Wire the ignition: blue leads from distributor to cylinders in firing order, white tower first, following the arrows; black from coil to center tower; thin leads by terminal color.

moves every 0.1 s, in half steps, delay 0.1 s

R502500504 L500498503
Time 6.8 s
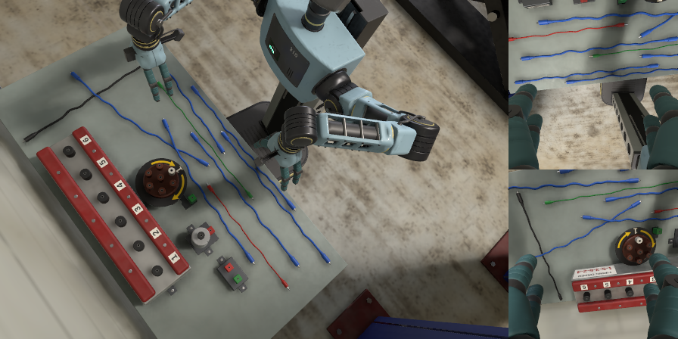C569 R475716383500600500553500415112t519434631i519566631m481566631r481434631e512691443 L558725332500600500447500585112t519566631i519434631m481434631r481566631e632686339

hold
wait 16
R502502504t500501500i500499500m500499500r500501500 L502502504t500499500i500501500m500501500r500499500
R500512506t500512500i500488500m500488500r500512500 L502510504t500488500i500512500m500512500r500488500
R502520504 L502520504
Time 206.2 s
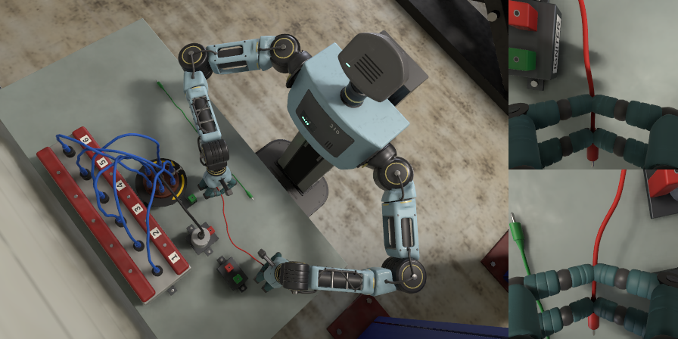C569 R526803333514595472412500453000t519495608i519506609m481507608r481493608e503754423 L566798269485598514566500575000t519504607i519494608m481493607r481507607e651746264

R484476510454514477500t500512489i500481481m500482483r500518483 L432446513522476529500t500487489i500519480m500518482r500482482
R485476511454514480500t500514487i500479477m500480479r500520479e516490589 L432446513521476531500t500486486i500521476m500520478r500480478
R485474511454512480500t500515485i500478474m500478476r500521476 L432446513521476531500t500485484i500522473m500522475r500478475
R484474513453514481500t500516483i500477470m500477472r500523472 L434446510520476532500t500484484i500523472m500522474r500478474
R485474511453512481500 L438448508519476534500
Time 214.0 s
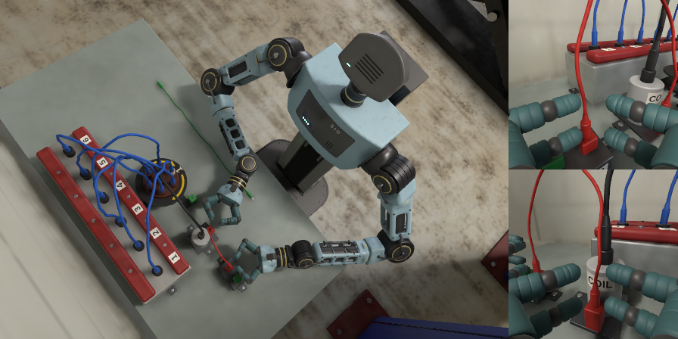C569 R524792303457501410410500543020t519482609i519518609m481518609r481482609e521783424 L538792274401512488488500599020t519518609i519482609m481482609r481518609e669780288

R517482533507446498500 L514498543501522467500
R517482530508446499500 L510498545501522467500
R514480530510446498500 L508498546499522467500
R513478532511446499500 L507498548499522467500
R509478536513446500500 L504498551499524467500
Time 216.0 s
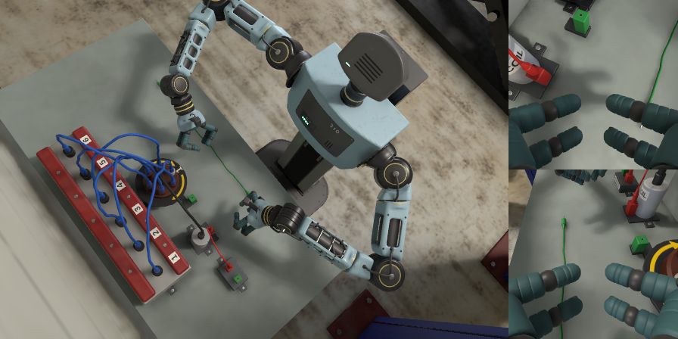C569 R510787364543563435417500445020t519482609i519518609m481518609r481482609e518736468 L544793314451583525545500589020t519518609i519482609m481482609r481518609e639754266

R431518632542504528500 L512508554482520472500
R430520630542504528500e534464528 L510510553482520472500
R433522627542502528500 L510512553481520473500
R433522624542500528500 L510514550481520473500
R435526621545498527500 L510516550482522475500
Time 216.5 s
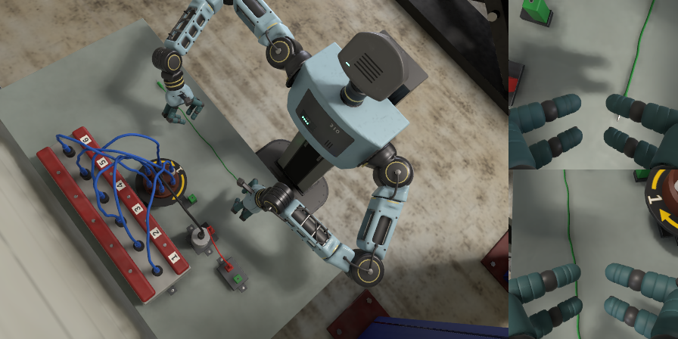C569 R496791390529584454416499446020t519482609i519518609m481518609r481482609e525726475 L546795325471594520556500583020t519518609i519482609m481482609r481518609e624753269

R438528615545496527500 L510518547481522476500
R440530609544494529500 L508520546481522476500
R442532603541490529500 L507520545480522478500
R447534597541486529500 L505522541478524479500
R452536588538484529500 L505524541478524479500
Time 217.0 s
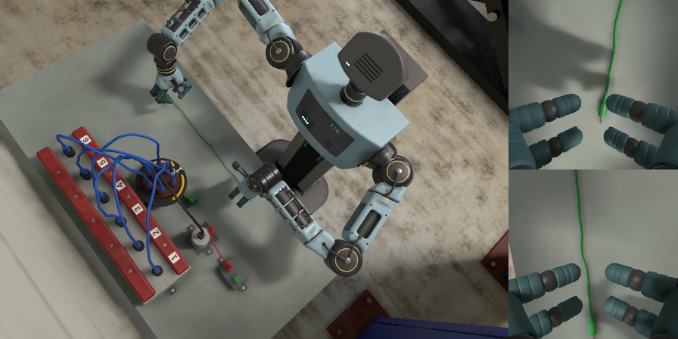C569 R484797413513597480417500444020t519482609i519518609m481518609r481482609e528723477 L548799334489599510568500573020t519518609i519482609m481482609r481518609e609752276

R462530567530486523500 L506520531483520483500
R477518540 L505512519
R489508519511494509500
R499502507505498504500
hold
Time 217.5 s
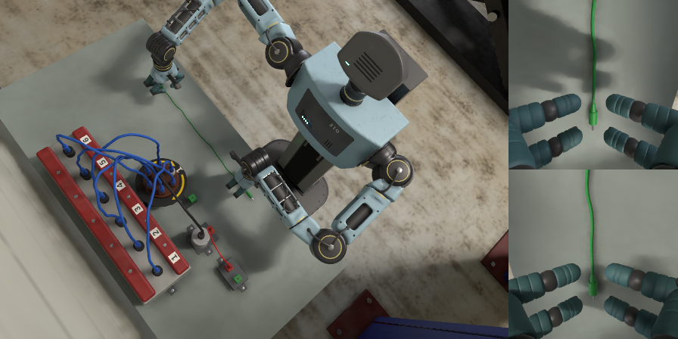C569 R476803425501600498422500437020t519482609i519518609m481518609r481482609e528722477 L548803340500600500576500565020t519518609i519482609m481482609r481518609e600751282

R503498500
hold
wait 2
R504498498 L503500497
hold
R504498498
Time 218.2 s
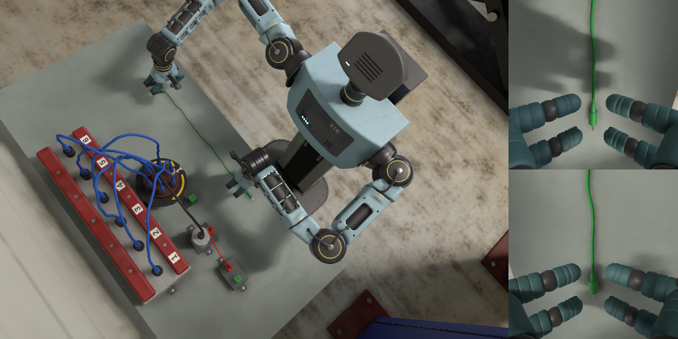C569 R476803426500600499422500437020t519482609i519518609m481518609r481482609e528722477 L548803339500600500576500565020t519518609i519482609m481482609r481518609e600751282

hold
hold
R502522501500498500500 L504524498499502502500e500502500
R500546503502496501500 L504546498499504502500
R502562504 L504564498
R500566503 L504566498500502500500
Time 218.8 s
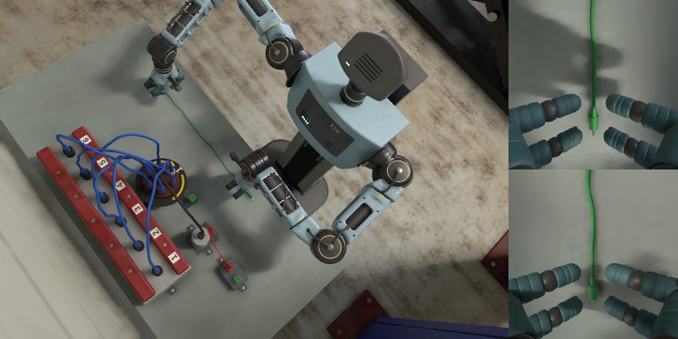C569 R476807426500600500423500436020t519482609i519518609m481518609r481482609e527723476 L549807339500600500577500564020t519518609i519482609m481482609r481518609e600752282

R503554503500498500500 L504556498
R503542500 L504542501
L503526500
R503512500
hold
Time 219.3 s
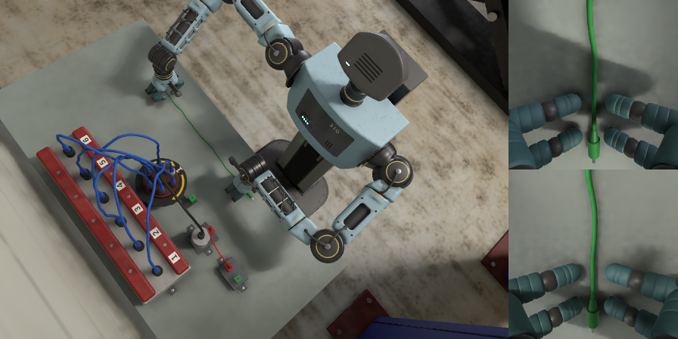C569 R476816426500600500424500435020t519482609i519518609m481518609r481482609e525727475 L549816339500600500577500563019t519518608i519482608m481482608r481518608e601756283

Li500500501
Lm500499501r500501501
Lt500501501
Rt500504501i500496501m500496501r500504501 Lt500496501i500504501m500504501r500496501
hold
Rt500504501i500496501m500496501r500504501 L503510500t500496501i500504501m500504501
Rt500505501i500496501m500496501r500504501 L503508500t500496501i500504501m500504501r500496501
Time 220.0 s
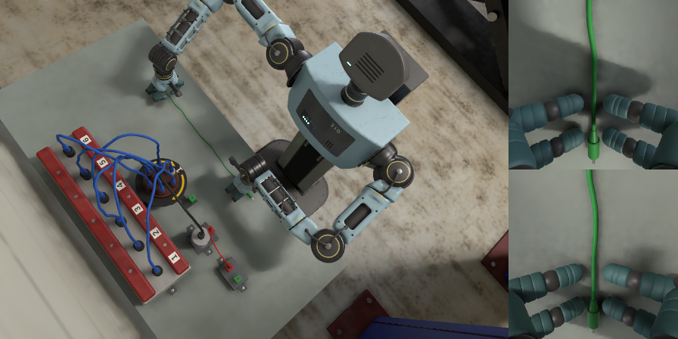C569 R476816426500600500424500435014t519485609i519515609m481515609r481485608e525727475 L549816339500600500577500563014t519515608i519485608m481485608r481515608e601756283

R501502498i500495501m500496501r500504501 L503506500t500496501i500504501m500504501r500496501
Rt500505501m500496501r500504501 L501504498t500496501i500504501m500504501r500496501
Rt500505500i500495500m500496500r500504500 Lt500496501i500504501m500504501r500496501
Rt500505500i500495500m500500501r500499500 Lt500496501i500504501m500499501r500501501
Rt500505500i500495500m500501500r500499500 Lt500496501i500504501
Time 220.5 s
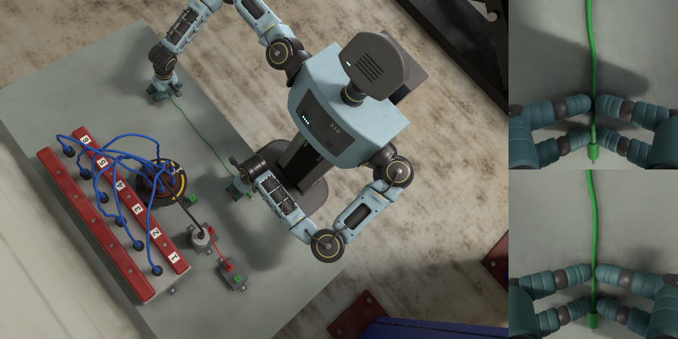C569 R476816426500600500424500435001t519492609i519509609m481510609r481490609e525727475 L549816339500600500577500563002t519509608i519491608m481490608r481510608e601756283

Rt500505500i500499500 Lt500496501i500504501
R502502501t500507494i500489491m500489492r500512492 Lt500500499i500501500m500501500r500499500
R502496501t500513487i500480480m500479481r500521481 L501498498t500493494i500511491m500512492r500488492
R500486500t500517480i500475469m500475471r500525471 L501490498t500487487i500520479m500521480r500479480
R503472500t500515483i500476472m500477474r500523474 L503476500t500483482i500524471m500524472r500476472
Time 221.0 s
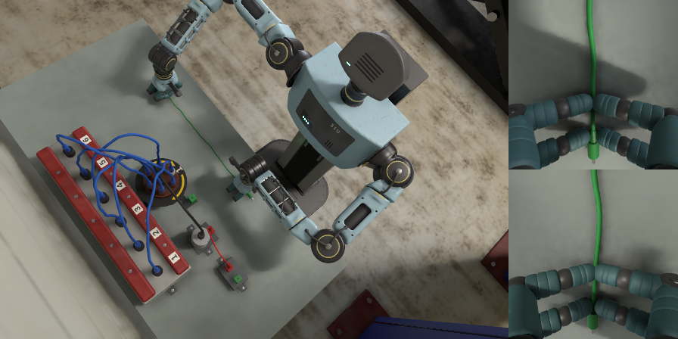C569 R476816426500600500424500435000t519496608i519507608m481508607r481492607e525727475 L549816339500600500577500563000t519506608i519492608m481490608r481510608e601756283

R503462500t500514485i500479476m500479478r500521478 L504464501t500484484i500522475m500522476r500478476
R504454501t500512489i500481482m500482483r500518483 L504456501t500487489i500519481m500519482r500482482
R503454500t500510492i500484486m500485487r500515487 L503456500t500490492i500516485m500515486r500485486
R503466500t500508494i500488490m500488491r500512491 L501466498t500492494i500513489m500512490r500488490
Ri500488490r500511491 L503480500t500493495i500511491m500511492r500489492
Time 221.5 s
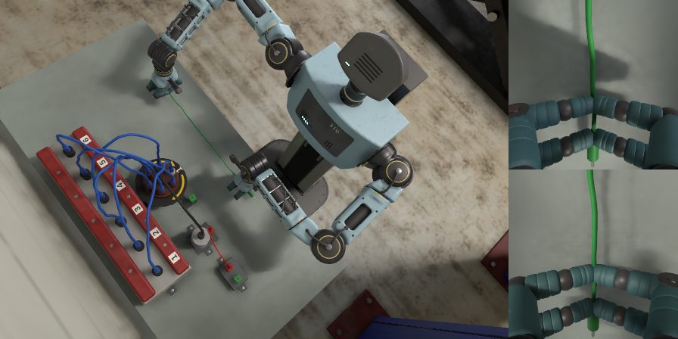C569 R476809426500600500424500435000t519496607i519506607m481507607r481494607e527724476 L549810339500600500577500563000t519504607i519495607m481494607r481507607e600753283

Rt500508494r500512491
R503496500 Li500512490m500511491
Rr500512490 Lt500492494r500488491
hold
Ri500487489 Lm500512490
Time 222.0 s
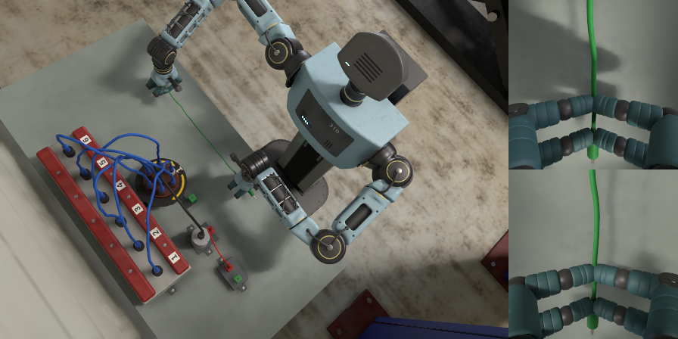C569 R476807426500600500424500435000t519496608i519506608m481507608r481493608e527724476 L549807339500600500577500563000t519505607i519494608m481493608r481507607e600753282

hold
hold
hold
hold
hold
Rr500513489
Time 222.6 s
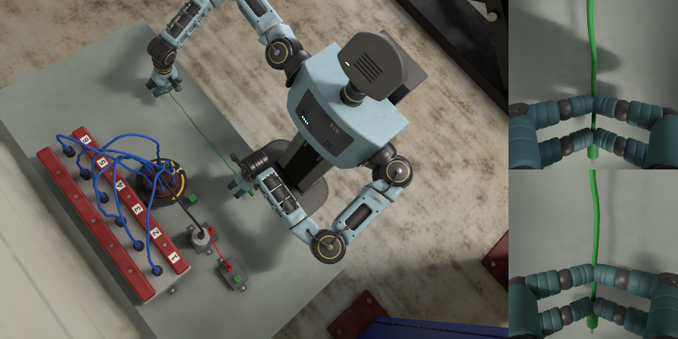C569 R476807426500600500424500435000t519496608i519506608m481507608r481493608e527724476 L549807339500600500577500563000t519505607i519494608m481493608r481507607e600753282

hold
hold
hold
hold
hold
hold
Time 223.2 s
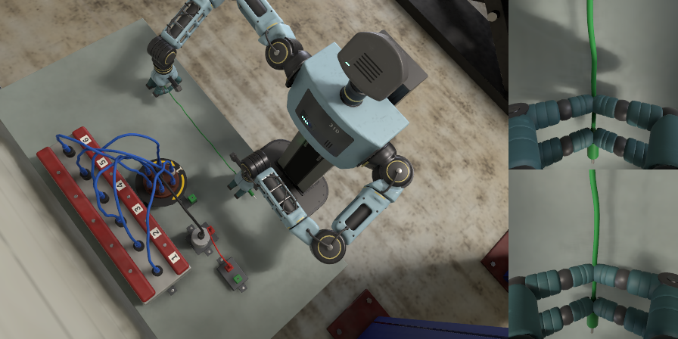C569 R476807426500600500424500435000t519496608i519506608m481507608r481493608e527724476 L549807339500600500577500563000t519505607i519494608m481493608r481507607e600753282

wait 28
R503488490495502496500 L500486494503498503500
R503478474490506494500 L498470490506494505500
R507460451480512486500 L493446481512488510500
R509446430473516480500 L489426473517484514500e531474466
R514436415467516475500 L487410466520480520500
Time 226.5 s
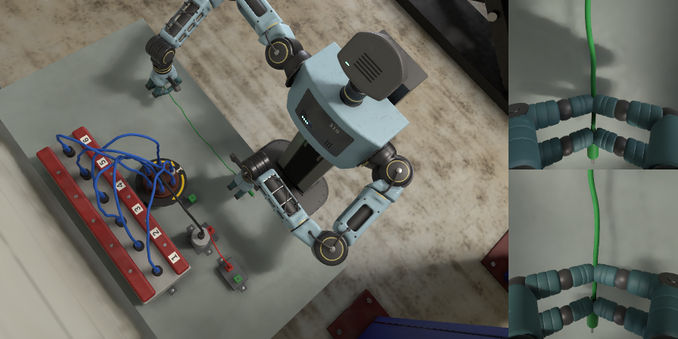C569 R477805423503600495422500437000t519496608i519506608m481507608r481493608e527724476 L548804338498600502576500565000t519505607i519494608m481493608r481507608e602752281

R516432409461516472500t500509492i500486487m500486488r500514487 L485404462520478522500t500491493i500514488m500513489r500487489
R520432407458516472500t500511490i500483484m500484485r500517484 L485404459520478522500t500489491i500516485m500515486r500485486
R525434408458516472500t500512488i500481481m500482482r500519481 L486406457520478522500t500488489i500518482m500518483r500482483
R529438407457514474500t500514486i500480478m500480479r500520478 L486408454520478522500t500486488i500520479m500519480r500481480
R532440406457512474500t500515484i500478475m500478475r500522474 L489412451519478524500t500485486i500521476m500521477r500479477
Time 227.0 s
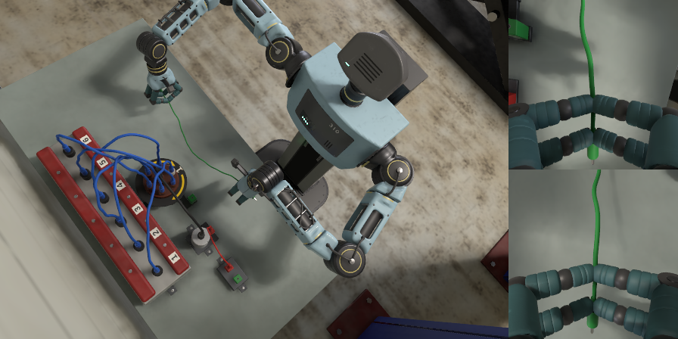C569 R480792405519594470415500447000t519496608i519506608m481507608r481493608e524727474 L544786331483597515566500575000t519505607i519495608m481493608r481507607e610747273

R536442405455510476500t500516482i500477472m500477472r500523471 L488414448518478525500t500484484i500523473m500522473r500478474
R540444403455510476500 L491418445516478524500
R545448402454508474500 L492422441516478524500t500485485i500522474m500522475r500479475
R551452402452508476500t500516483 L493428440515478526500t500486487i500520478m500520478r500480479
R557458401452506476500 L496434434517478527500t500488490i500518482m500518483r500483483
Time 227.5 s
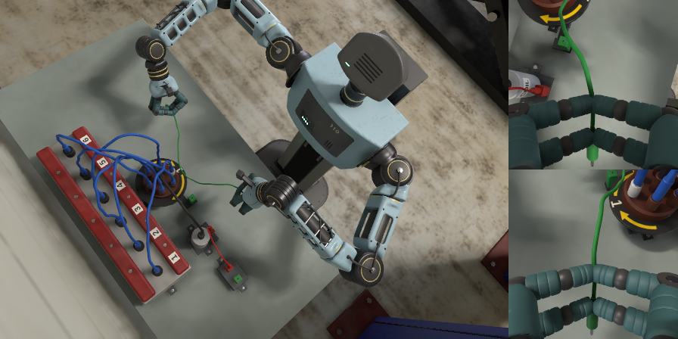C569 R487781386530577443412500453000t519496608i519505608m481507608r481493608e522730473 L541769321465591522554500584000t519504607i519495608m481493608r481507607e621744268

R564462399452506476500 L497440429514478527500t500491493i500515487m500514487r500486488
R572466396452508476500 L500448422514478527500t500492495i500512490m500512491r500489491e571494484
R580470392453508479500 L501456415512478529500t500492494m500512490
R584474388453512479500 L503468406511478527500i500513489
R587476387453514481500 L507480401511478527500r500488490
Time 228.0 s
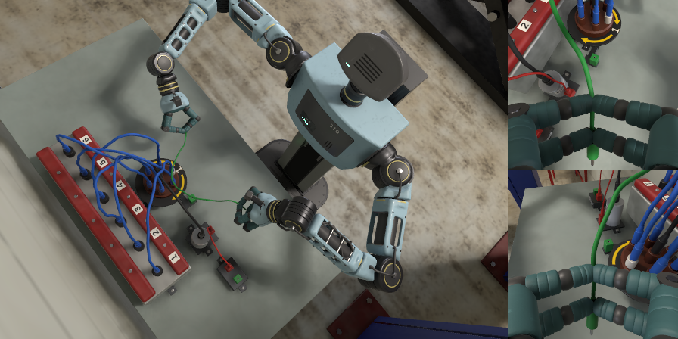C569 R499773365538550422410500457000t519496608i519505608m481507608r481493608e520732471 L540758307446580524540500591000t519505608i519494608m481493608r481507608e634743264

R584478388456520484500 L509494396508478528500
R577480390459526487500 L512504395508478528500
R564482399465534489500 L512508398507478529500
R550484412470540493500 L513510404507478529500
R535486430477546496500 L512512414506476531500
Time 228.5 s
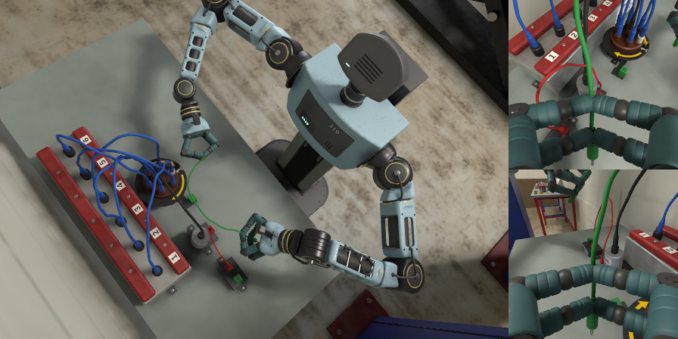C569 R513768343530521407405499469000t519496608i519505608m481507608r481493608e516740466 L540756287429567520527499596000t519505608i519494609m481493608r481507608e651745264

R521488444480550499500 L512512424506476531500
R508490457484552500500e499560473 L509514437504476529500
R501492464489552501500e493548468 L508514444504478529500
R493490474489554501500e487534463 L507514454503478531500t500491492i500514487m500514488r500487488
R488490480490552502500 L507514461503476531500t500492493i500513488m500512489r500488490
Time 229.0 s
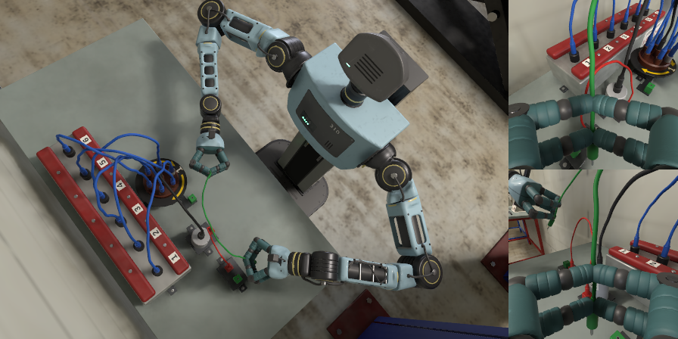C569 R517766331499508400400499501000t519496608i519505608m481507608r481493608e515752461 L542758272414551511512499599000t519505608i519494609m481493608r481507608e664746267

R484494484492552504500 L507514470500476531500t500491492i500514487m500514488r500487488
R483498489495552503500 L508514478500478531500t500492493i500513488m500512489r500488490
R482502490497552503500 L507516485498478530500
R482504490497554503500 L505518491498480530500
R482508490497554503500e516586428 L503522497497480531500
